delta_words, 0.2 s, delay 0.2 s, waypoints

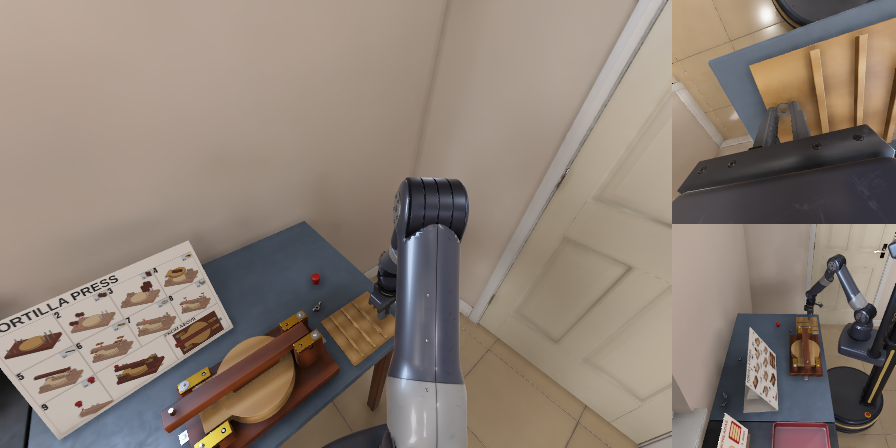R 154 748 497, 0 100 0, -79 0 -61, 20. Base. Camera 1566, 0 61 79, 100 0 0

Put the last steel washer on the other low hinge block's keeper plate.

R left 4 up 6 near 6 tipaway 0 close 4 B500500500
